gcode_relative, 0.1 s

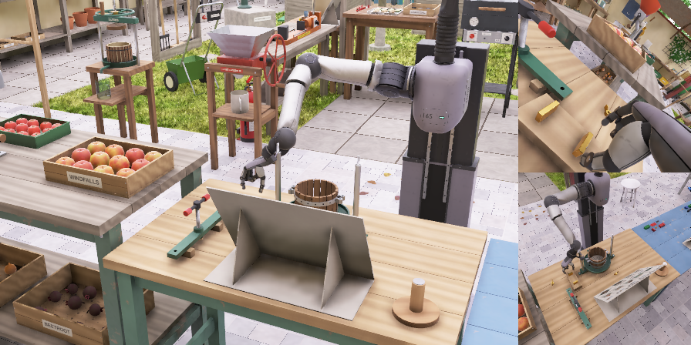R 447 -501 88, 18 0 -98, -1 -100 0, 31, tips 13 9 105, 13 70 105, 5 37 63, -8 34 56. Base. Camera 2060 315 938, -82 -40 -40, -43 90 -2

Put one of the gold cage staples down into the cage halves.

G91 G1 X2.0 Y0.1 Z-7.6 A0.0 B0.0 C0.0 S31.7
